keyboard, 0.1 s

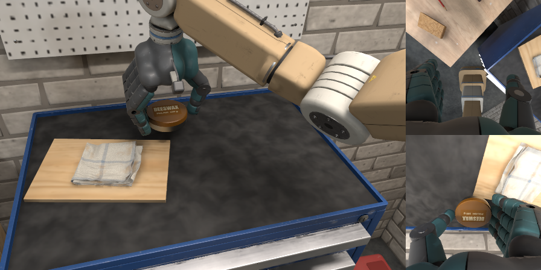R -63 410 628, -3 98 19, -97 1 -25, 86, tips 0 -59 180, 43 53 184, 14 53 184, -14 53 184, -43 53 184. L -354 321 232, 0 100 0, 50 0 87, 156, tips 0 97 180, 43 -93 183, 14 -93 183, -14 -93 183, -43 -93 183. Camera 1456, 2 61 79, 100 -4 0

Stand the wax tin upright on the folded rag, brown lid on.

R> a14 s17 x14
